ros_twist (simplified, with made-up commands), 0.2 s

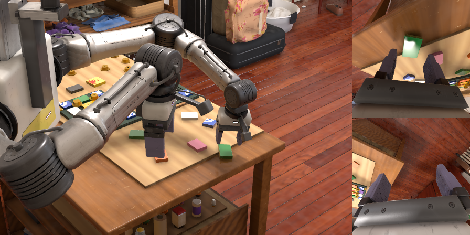R 460 -202 358, 0 0 -100, 0 -100 0, 94. L 567 298 67, -17 12 -98, -95 -27 13, 56. Base. Camera 684 -1209 991, -16 86 -49, 98 18 -1

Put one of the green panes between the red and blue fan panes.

right_twist: {linear: {x: 0.000, y: 0.000, z: 0.000}, angular: {x: 0.00, y: 0.00, z: 0.00}}
right_gripper: {position: 0.094}
left_twist: {linear: {x: -0.006, y: 0.004, z: -0.023}, angular: {x: 0.00, y: 0.00, z: 0.00}}
left_gripper: {position: 0.056}
cmd_vel: {linear: {x: 0.000, y: 0.000}, angular: {z: 0.00}}
